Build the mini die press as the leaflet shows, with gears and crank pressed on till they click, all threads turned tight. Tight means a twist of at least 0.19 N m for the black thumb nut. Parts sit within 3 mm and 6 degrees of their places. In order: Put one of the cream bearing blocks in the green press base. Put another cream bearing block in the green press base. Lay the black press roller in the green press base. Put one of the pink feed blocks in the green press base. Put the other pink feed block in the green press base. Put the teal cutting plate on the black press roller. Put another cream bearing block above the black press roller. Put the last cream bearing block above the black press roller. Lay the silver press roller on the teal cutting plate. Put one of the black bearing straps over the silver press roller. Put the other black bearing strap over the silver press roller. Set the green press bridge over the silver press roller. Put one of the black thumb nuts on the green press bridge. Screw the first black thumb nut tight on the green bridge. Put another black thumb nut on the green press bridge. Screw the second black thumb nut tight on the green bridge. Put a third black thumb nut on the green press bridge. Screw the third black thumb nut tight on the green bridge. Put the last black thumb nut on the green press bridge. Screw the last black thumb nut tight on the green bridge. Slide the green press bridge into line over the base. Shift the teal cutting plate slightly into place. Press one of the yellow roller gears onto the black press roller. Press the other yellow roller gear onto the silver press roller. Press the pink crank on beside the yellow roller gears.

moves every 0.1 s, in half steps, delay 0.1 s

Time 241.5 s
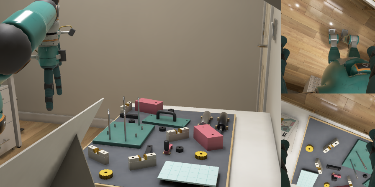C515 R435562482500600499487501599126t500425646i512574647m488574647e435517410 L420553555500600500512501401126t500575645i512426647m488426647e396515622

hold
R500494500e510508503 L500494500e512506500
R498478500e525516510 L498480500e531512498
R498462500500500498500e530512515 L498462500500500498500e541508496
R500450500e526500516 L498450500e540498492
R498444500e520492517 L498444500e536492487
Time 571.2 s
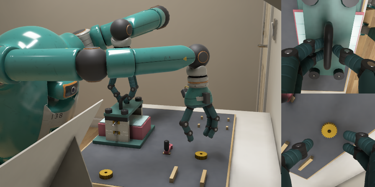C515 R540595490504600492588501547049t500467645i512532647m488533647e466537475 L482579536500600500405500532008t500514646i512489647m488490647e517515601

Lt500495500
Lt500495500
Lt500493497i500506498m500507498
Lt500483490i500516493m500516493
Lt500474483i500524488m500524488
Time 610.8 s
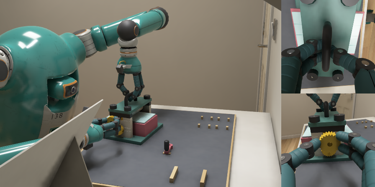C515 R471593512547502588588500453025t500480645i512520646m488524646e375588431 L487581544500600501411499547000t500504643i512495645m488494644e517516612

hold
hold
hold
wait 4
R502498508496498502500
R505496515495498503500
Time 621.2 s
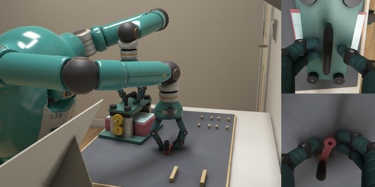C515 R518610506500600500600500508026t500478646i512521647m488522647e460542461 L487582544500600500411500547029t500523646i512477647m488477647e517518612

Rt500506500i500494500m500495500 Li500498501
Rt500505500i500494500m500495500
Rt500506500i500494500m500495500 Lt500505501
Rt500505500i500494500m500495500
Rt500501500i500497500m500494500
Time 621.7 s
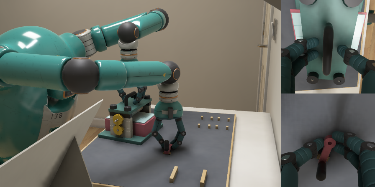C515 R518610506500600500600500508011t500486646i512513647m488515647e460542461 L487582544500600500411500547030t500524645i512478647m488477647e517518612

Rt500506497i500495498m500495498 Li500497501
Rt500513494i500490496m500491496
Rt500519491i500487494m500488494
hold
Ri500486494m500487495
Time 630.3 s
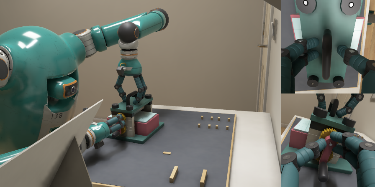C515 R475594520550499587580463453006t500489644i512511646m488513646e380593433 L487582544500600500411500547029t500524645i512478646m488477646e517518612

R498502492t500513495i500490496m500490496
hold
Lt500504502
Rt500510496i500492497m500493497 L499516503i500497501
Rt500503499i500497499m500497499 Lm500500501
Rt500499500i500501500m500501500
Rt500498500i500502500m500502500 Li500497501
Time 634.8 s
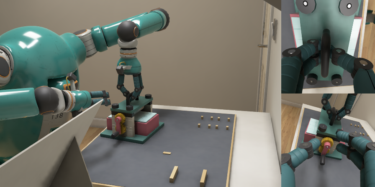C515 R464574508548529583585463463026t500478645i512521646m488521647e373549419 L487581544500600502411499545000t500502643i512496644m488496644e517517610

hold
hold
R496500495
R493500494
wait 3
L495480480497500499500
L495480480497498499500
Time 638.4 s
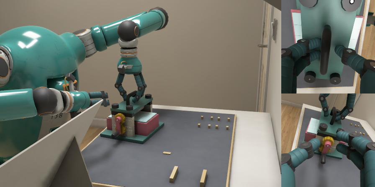C515 R463574507548529583585463463026t500478645i512521646m488521647e373548419 L487581545500600500409500541025t500522646i512479647m488479647e517517614

hold
hold
L500498500
L500492500
L500482500
L501470502
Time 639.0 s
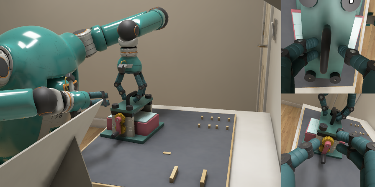C515 R463574507548529583585463463026t500478645i512521646m488521647e373548419 L487580545500600500409500542031t500525645i512476647m488476646e516517614

L501458502
L501448502
L502444504
L501462502
hold
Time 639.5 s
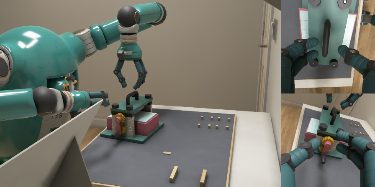C515 R463574507548529583585463463026t500478645i512521646m488521647e373548419 L488568546500600500409500541031t500525645i512476647m488476646e514511616

hold
hold
L500476500e492482502
L501450502
L511436510
L527444521498500501500t500496500i500505500m500504500
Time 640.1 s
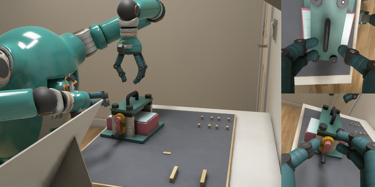C515 R463574507548529583585463463026t500478645i512521646m488521647e373548419 L488561546500600500409500542031t500525645i512476647m488476646e512507617

L552486536496500502500t500495500m500505500
L570530547495500503500i500506500
L578552554495500503500t500495500i500506500m500505500e489540582
L578556554495500503500t500496500i500506500m500505500e482532576
L574558551496500502500t500496500i500506500m500505500
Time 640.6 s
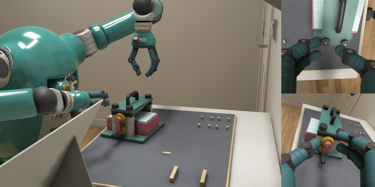C515 R463574508548529583585463463026t500478645i512521646m488521647e373548419 L504563557498600496409500541019t500519645i512484647m488482646e510514635

L568564548496500500500t500496500i500506500m500505500
L553578537496500500500t500496500i500506500m500505500
L535592523t500496500i500506499m500505500
L518600511t500496500i500506499m500505500
L505596502t500496500i500505500m500505500
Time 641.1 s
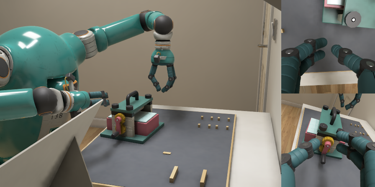C515 R463574508548529583585463463026t500478645i512521646m488521647e373548419 L518584567497600493409500541005t500513645i512492647m488489647e508523645

L500582500t500496500m500505500e507522497
L500564500t500495500m500505500
L500548500t500497500m500501500
L498540501t500493497i500506497m500506497
L500524500t500483491i500514493m500514493
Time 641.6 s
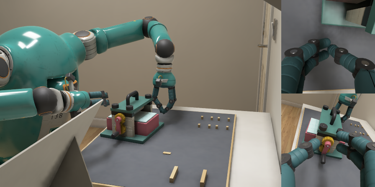C515 R463574507548529583585463463026t500478645i512521646m488521647e373548419 L518603567497600493409500541000t500507645i512496647m488495647e510529643

Lt500475484i500521488m500521489
Lt500481488i500516491m500516492
Lt500488493i500510494m500510495
L500502500t500495497i500505497m500504498
L499512498t500501500i500499500m500499500
L497524495t500503501i500499501m500498501
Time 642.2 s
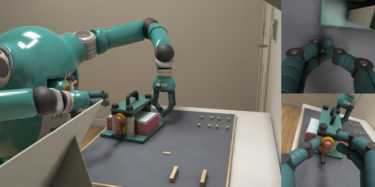C515 R463574507548529583585463463026t500478645i512521646m488521647e373548419 L518605567497600492409500541000t500504643i512499645m488498645e510530643

L497524493
L494520492t500501500
L493514490
L494508487
L494504487
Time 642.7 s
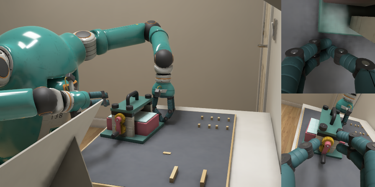C515 R463574507548529583585463463026t500478645i512521646m488521647e373548419 L517610565497600493409500541000t500506644i512498646m488497645e511532641

L495502489
L493502490t500495498i500504498m500502499
L495502489t500484491i500512493m500511494
L495502489t500475484i500520488m500519490
L492500488t500475484i500521488m500519489
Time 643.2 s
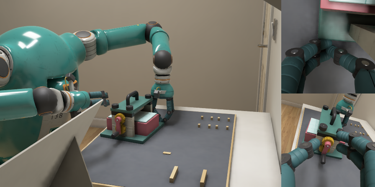C515 R463574508548529583585463463026t500478645i512521646m488521647e373548419 L516610563497600493409500541000t500504643i512498645m488499644e513533639

Li500520488
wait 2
L490500487t500485490i500515492m500514493
L487500486t500490494i500511495m500509496
Lt500496497i500506497m500504498
Lt500502500i500501499m500499500
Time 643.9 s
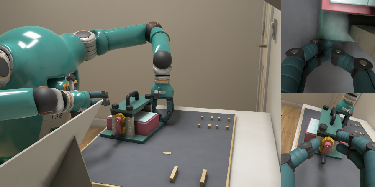C515 R463574508548529583585463463026t500478645i512521646m488521647e373548419 L516610563498600493409501541000t500502642i512499645m488499644e513533638

Lt500505502i500498501m500496502
Lt500504501i500498501
Lt500504501
L492502488
L497502493m500496502
L499502498
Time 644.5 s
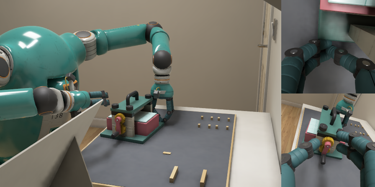C515 R463574508548529583585463463026t500478645i512521646m488521647e373548419 L516610563497600493409500541000t500505643i512498645m488498645e513533639

L502500504
L507490515
L514476526500500500500
L519452531502500499500t500506501i500494501m500493501
L520432533505500497500t500514501i500485501m500486501e481462522
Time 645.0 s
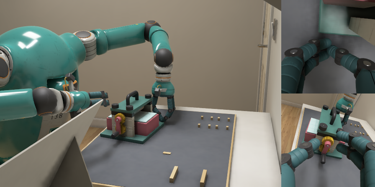C515 R463574507548529583585463463026t500478645i512521646m488521647e372548419 L517608565497600493409500541000t500507643i512497646m488495646e511532642

L518420529509500496500t500518502i500480501m500482501
L518412529509500496500
L517414532508500498500t500507501i500491500m500492500
L519410535t500502500
L519416535503500501500
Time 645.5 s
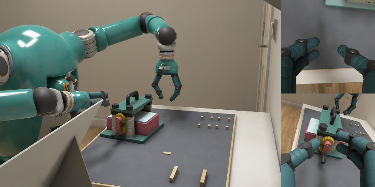C515 R463574507548529583585463463026t500478645i512521646m488521647e372548419 L523587574500600499409501541031t500525645i512477647m488477647e506522647

L518420534t500499500
L513438527
L508458518i500501499m500501499
L505480511
Li500501500
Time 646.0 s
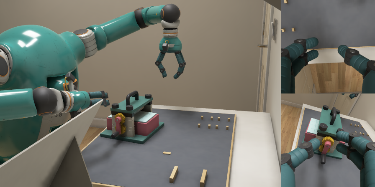C515 R463574507548529583585463463026t500478645i512521646m488521647e372548419 L527568582500600500409500541031t500525645i512477647m488477647e501518652

L502500499
hold
hold
hold
hold
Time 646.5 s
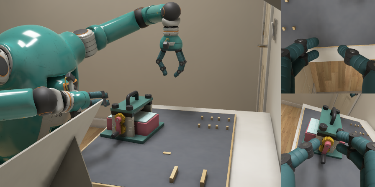C515 R463574507548529583585463463026t500478645i512521646m488521647e372548419 L527567582500600500409500541030t500524645i512477647m488477646e501518652

hold
hold
hold
hold
hold
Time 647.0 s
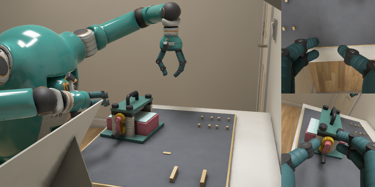C515 R463574507548529583585463463026t500478645i512521646m488521647e372548419 L527567582500600500409500541030t500524645i512477647m488477646e501518652

done
